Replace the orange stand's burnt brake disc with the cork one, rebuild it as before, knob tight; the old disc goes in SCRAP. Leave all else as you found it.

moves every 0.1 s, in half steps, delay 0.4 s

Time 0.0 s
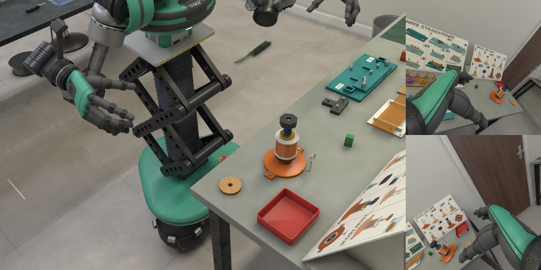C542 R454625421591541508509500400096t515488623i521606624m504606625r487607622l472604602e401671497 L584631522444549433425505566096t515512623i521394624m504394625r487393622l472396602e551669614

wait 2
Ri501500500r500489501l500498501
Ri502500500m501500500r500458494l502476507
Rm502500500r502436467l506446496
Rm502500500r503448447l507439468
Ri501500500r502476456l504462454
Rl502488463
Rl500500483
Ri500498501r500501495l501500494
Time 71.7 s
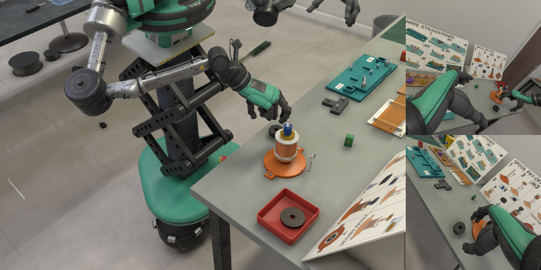C542 R535672459509599507596494474060t515509624i524584625m506585626r490540566l479539559e424640453 L584631522444549433425505566096t515512623i521394624m504394625r487393622l472396602e551669614

R505502504497494501500
hold
hold
hold
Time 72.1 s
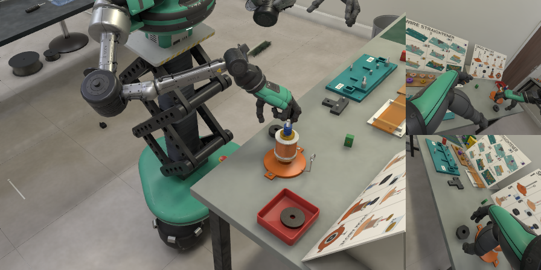C542 R540676461501600501600499494060t515509624i524584625m506585626r490540566l479539559e433641452 L585631522444549433425505566096t515512623i521394624m504394625r487393622l472396602e551669614

R498516499
R497532501
R497536501
R500530500t500503500i500497500m500497500
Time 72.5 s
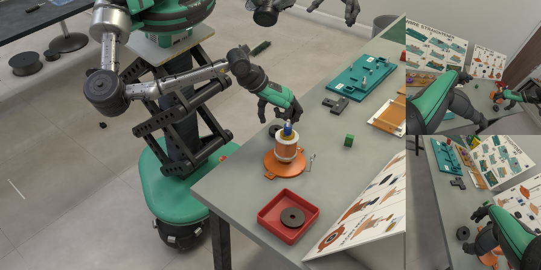C542 R541676461500600500600500497060t515509624i524584625m506585626r490540566l479539559e434641452 L584631522444549433425505566096t515512623i521394624m504394625r487393622l472396602e551669614

R500526500t500509500i500492500m500491500
R500524500t500512500i500488500m500488500
Rt500511500i500488500m500487500
R499504502t500509500i500494500m500494500
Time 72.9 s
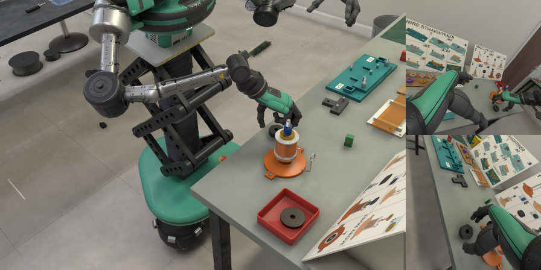C542 R541682461500600500600500497060t515509624i524584625m506585626r490540566l479539559e433642453 L584631522444549433425505566096t515512623i521394624m504394625r487393622l472396602e551669614

Rt500498500i500499500
R500500500t501510498i499494499m500495498r500500499l500500499
Rt502523494i498487497m500489496r500500497l500500497
Rt502528492i498486496m499487495l501500497
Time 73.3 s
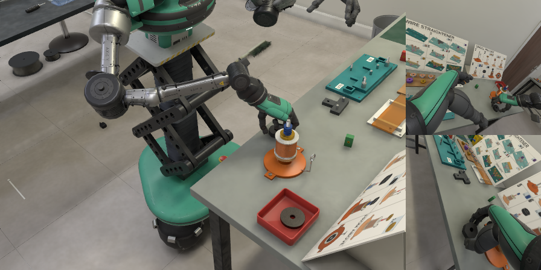C542 R541686461500600500600500497038t515520624i524573626m506573626r490540566l479539559e433644454 L584631522444549433425505566096t515512623i521394624m504394625r487393622l472396602e551669614

Rt502521494i499489497m499491496r500500497
Rt502522494i499487497m500489496r500500497l501501497
Rm500489497
Rr500500497
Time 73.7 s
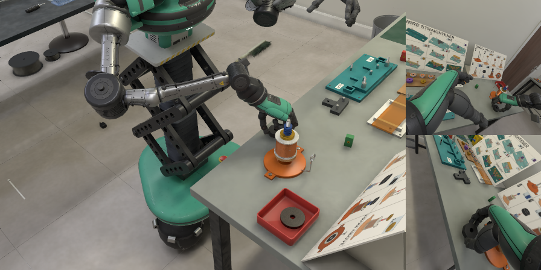C542 R541687461500600500600500497035t515521624i524571626m506570625r490540565l479539558e433644454 L584631522444549433425505566096t515512623i521394624m504394625r487393622l472396602e551669614

R500496500t502521495m500490497r500501497l500500498
R500488500t502520495i498488497l500500498
R500478500t502519495m500491497r500501497
R498466499500502500500t502518496i498490498l500501498
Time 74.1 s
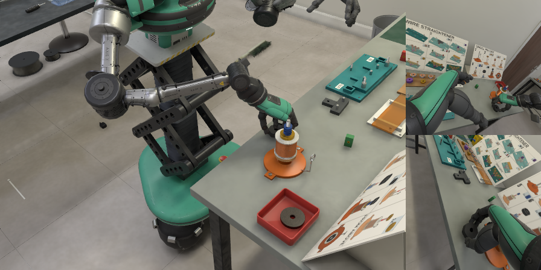C542 R541687461500600500600500497034t515522624i524571625m506570625r490540561l479540555e433644454 L584631522444549433425505566096t515512623i521394624m504394625r487393622l472396602e551669614

R500454496t501517496m499492498r500501498l500501499
R502438484500508500500
R504424472500516500500r499502499l500501499
R502414465500520500500
